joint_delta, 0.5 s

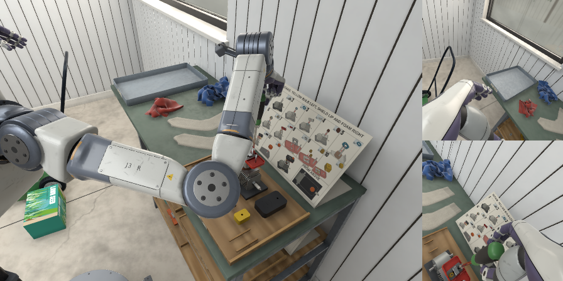R joints -16 78 47 96 69 -86 16, 443 -618 352, 0 0 -100, 93 -37 0, 38, tips 16 20 124, 24 73 125, 6 74 125, -10 40 63, -22 39 56. L joints 47 71 -15 122 80 -73 85, 517 272 437, 25 -72 -64, -91 -41 11, 96, tips 15 12 123, 21 -106 124, 4 -106 125, -13 -107 122, -28 -104 102. Torso joints 790. Camera -219 -630 739, 75 18 -63, 23 -97 0

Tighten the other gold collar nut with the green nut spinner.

R539539446346760509053486t500506500i500494500m500493500r500500504l501500504 L500501500499501501499500
